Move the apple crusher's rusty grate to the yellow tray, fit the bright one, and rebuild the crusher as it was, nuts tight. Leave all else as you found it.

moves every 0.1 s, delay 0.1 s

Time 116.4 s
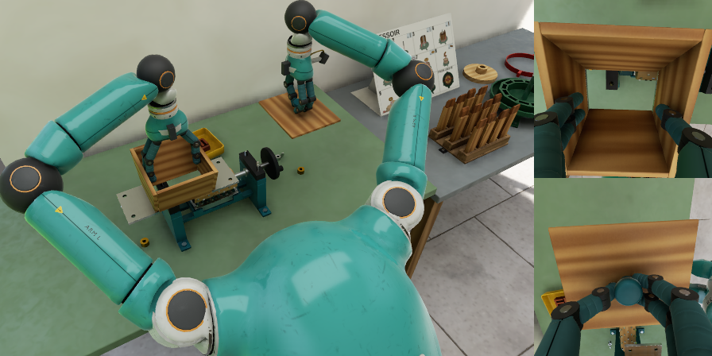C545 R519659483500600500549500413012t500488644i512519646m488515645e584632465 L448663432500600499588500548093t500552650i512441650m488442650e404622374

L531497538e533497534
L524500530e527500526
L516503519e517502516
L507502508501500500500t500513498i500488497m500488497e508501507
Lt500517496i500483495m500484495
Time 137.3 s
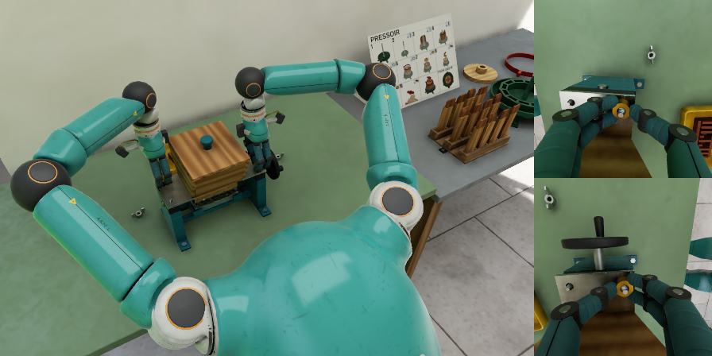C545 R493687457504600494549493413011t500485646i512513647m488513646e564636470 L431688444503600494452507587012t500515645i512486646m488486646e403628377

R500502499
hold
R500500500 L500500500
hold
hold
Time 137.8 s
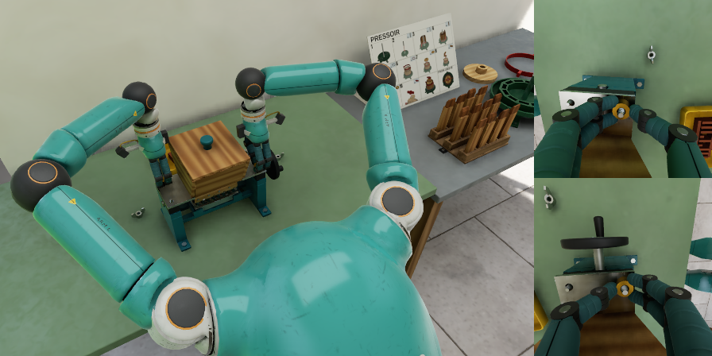C545 R493688457504600494549493413011t500485646i512513647m488513646e564636470 L431688444503600494452507587012t500515645i512486646m488487646e402628377

Lm500505499
hold
hold
R500501500
R500502500
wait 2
Rt500505498i500496498m500498499 L500500500t500496499i500503499m500503499
Rt500499500i500499500m500499500 L500499500t500501500i500501500m500501500
R500501500t500498500i500501500m500501500 Lt500501500i500498500m500498500
Rt500497500i500502500m500503500 Lt500502500i500497500m500497500
R500500500t500496500i500504500m500504500 L500498500t500503500i500496500m500496500
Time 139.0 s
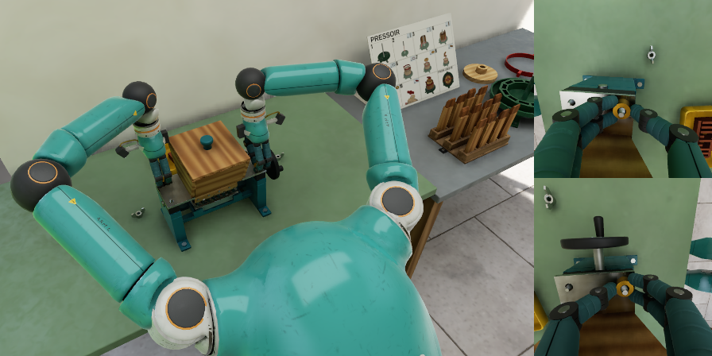C545 R493688457503600494549493413013t500484645i512514647m488514646e564636470 L431688444503600494452507587014t500517645i512485646m488486646e403628377

R500498500t500491500i500509499m500509500 L500496500t500508500i500491500m500491500
R500494500t500487500i500512499m500511500 L500494500t500509500i500491500m500490500
R499491500t500491500i500509500m500508500 L500492500i500492500
R500488500t500496500 L500489501
R501486503i500501500 L497487501
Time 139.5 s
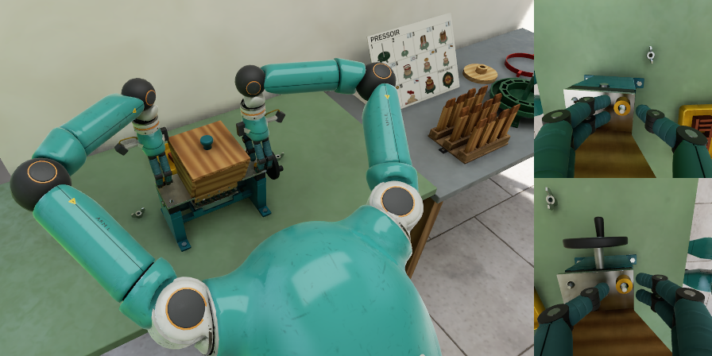C545 R493685457503600494549493413035t500472645i512525646m488525646e564635470 L431685444503600494452507587033t500526645i512476646m488476646e403627377

R505486516 L485486503t500501500
R509488531 L472489505499501499500
R511494542 L466501506
R512500546499501499500e508504501 L467516506
R513504547 L476530505
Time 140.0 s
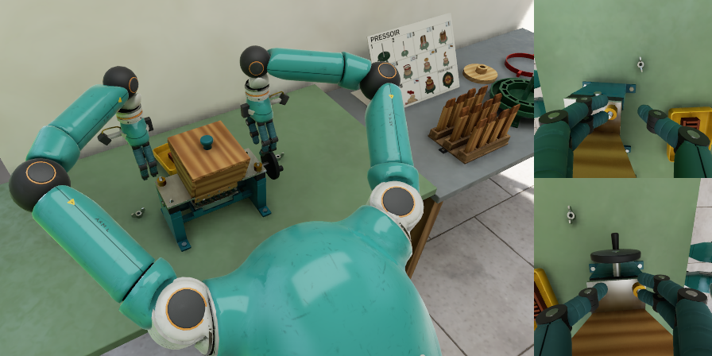C545 R496679469503600494549493413037t500472645i512526646m488526646e567635470 L421680446504600493453508588037t500527645i512473646m488474646e402628377

R513505546 L485539503
R514507546 L489543502
R513510545500500500500 L490544502e495514503
R510520537 L490543502500500500500e496515504
R508531529 L490541501
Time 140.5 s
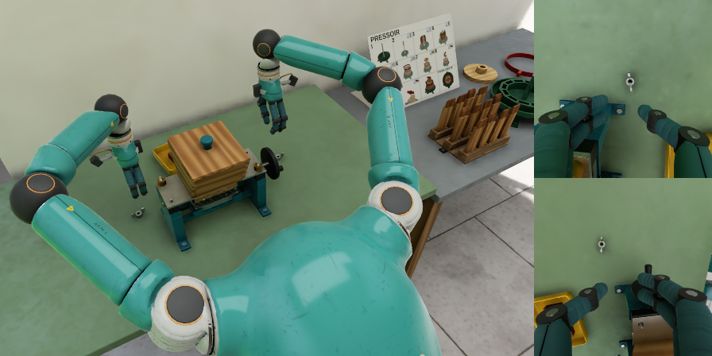C545 R503682495504600492549491413037t500472645i512526646m488526646e568639471 L411701448504600493452508588037t500527645i512473646m488474646e398637378

R505540520e503516504 L492533501
R504545513e504516504 L495522501500500500500
R503547509e503518504 L497511500
R503546508500500500500
R502536505
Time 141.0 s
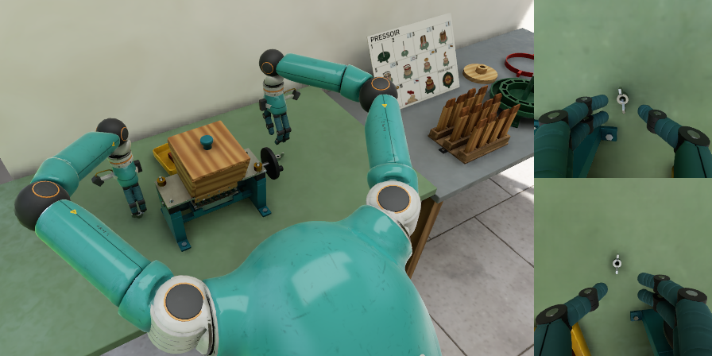C545 R506704505504600492549491413037t500472645i512526646m488526646e568649473 L408716448504600492452509588037t500527645i512473646m488474646e397644379

R501524504
R500512502
R500504500
hold
hold
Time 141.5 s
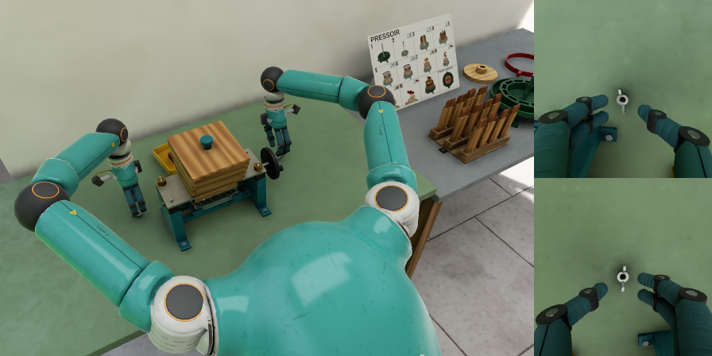C545 R507716507504600492549491413037t500472645i512526646m488526646e568654475 L407716448504600493452509588037t500527645i512473646m488474646e397644379

R501510500500506500500t500504500i500496500m500497500 L500511499500493500500t500496500i500504500m500503500
R502520501500510500500t500505500i500495500m500496500 L500521498500486500500m500504500
R502520501500507500500t500505500 L500520499500487500500t500496500i500505500m500504500
R500513500500503500500t500505500i500495500m500496500 L500512500500491500500t500496500i500504500m500504500
Rt500505500i500495500m500496500 L500506499t500496500i500504500m500504500
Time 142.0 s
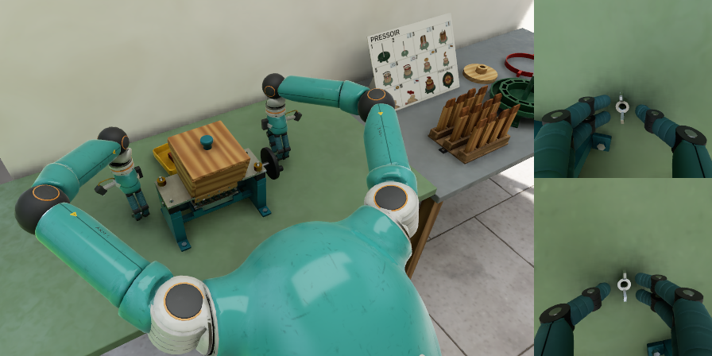C545 R507722508503600492540491409029t500476645i512522646m488523646e569657475 L407723448505600493440509580030t500524645i512477646m488477646e396646379

Rt500505500m500496500 Lt500496500i500504500m500504500
R500501500t500505500i500495500m500496500 Lt500496500i500504500m500504500
Rt500505500i500495500m500496500 Lt500496500i500504500m500504500
Rt500505500i500495500m500496500 Lt500496500i500504500m500504500
Rt500505500i500495500m500496500 Lt500496500i500504500m500504500
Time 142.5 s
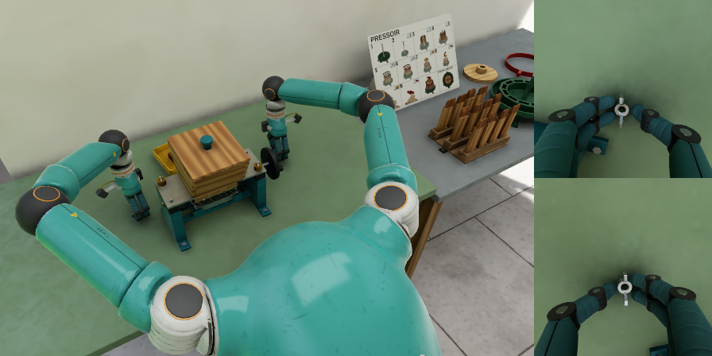C545 R507723508503600492539491409017t500483645i512517646m488518646e569658475 L407724448505600493437508577020t500519645i512482646m488482646e396647379

Rt500499500i500498500m500496500 Lt500496500i500504500m500504500
Rt500499500i500500499m500496501 Lt500496500i500504500m500504500
Rm500496501 Lt500501500i500505500m500504500
Rm500495500 Lt500499500i500501500m500499500
Rm500494499 Lt500492497i500506498m500505498
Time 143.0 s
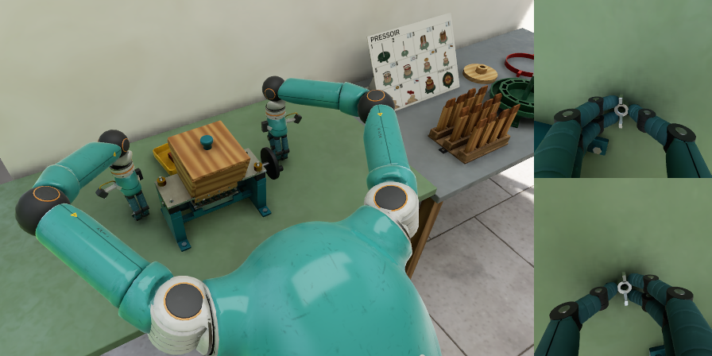C545 R507723507503600492539491409011t500485645i512514646m488512647e569658475 L407724447505600493437509577011t500515645i512487647m488487647e396647379

Rt500505498i500497499m500496498 Lt500484493i500511495m500510495
Rt500513495i500491497m500492496 Lt500479490i500516493m500515493
Rt500520491i500485495m500488494 Lt500481491i500515493
Rt500519491i500484494m500487494 Li500516492m500514494
Rt500518491i500483493m500487494 L500499500t500485493i500515494m500511496
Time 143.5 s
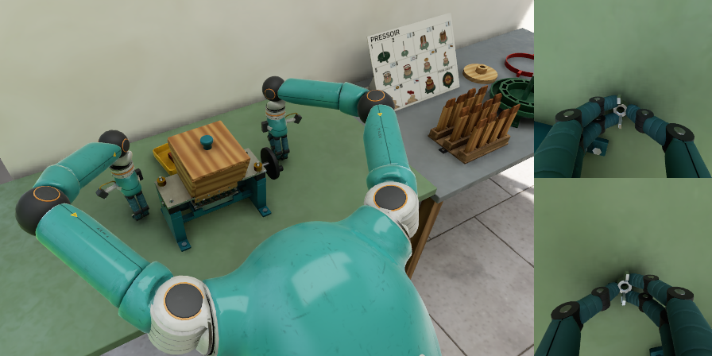C545 R507724508503600492539491409006t500488644i512514646m488508646e569658475 L407724447505600493437509577006t500512644i512488646m488490645e396647379

R500497500 L500497500t500488495i500512495m500508498
R500493500t500518491 L500493501
R500487500e500491499 L500488500m500508497
R500483500 L500483500
R500476500 L500476500
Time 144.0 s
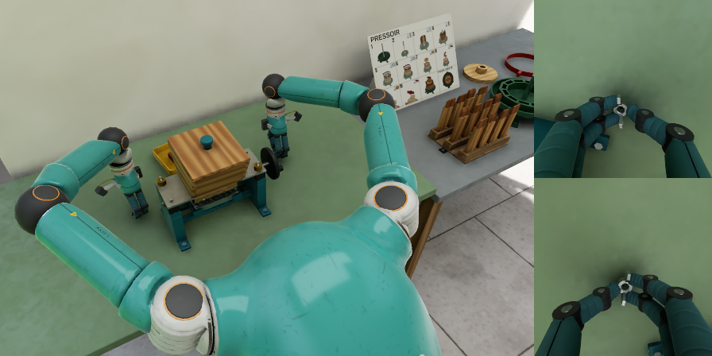C545 R507721507503600492539491409005t500489644i512513646m488508646e569656475 L407721448505600493437509577006t500512645i512488646m488490646e396646379

R500471499 L500471500
R499461496 L504462500
R497454492 L509456499500502500500
R496451488500499500500e497476495 L512453498500503500500
R495452484 L514454497500503500500e509477498
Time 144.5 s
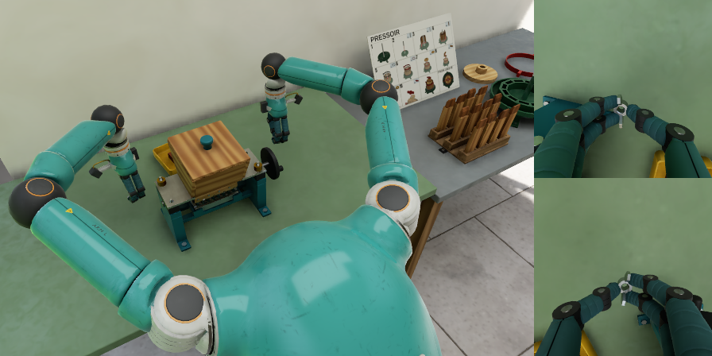C545 R507702506503600492540491409005t500489644i512513646m488508646e569649474 L409703447505600493438508578006t500512645i512488646m488490646e397638377

R494457477500499499500 L515455497499503500500
R491464470500498500500 L518457498499504500500
R488478462500497500500i500482492m500488495 L528470496500507500500
R486489455500497500500 L536485495500509500500
R485495452499497500500 L534496495500508500500
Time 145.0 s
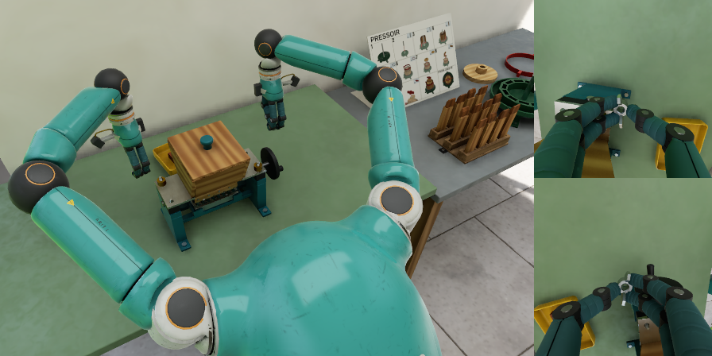C545 R502681491504600493543492410005t500489644i512513646m488508646e569639471 L420680446505600493445509583006t500512645i512488646m488490646e402628376

R486496452499497500500e495491497 L524502496500505500500
R485496451500497500500e493489496 L512503498
R486497453500498500500 L504501499500501499500
R489499463499498500500
R493501475
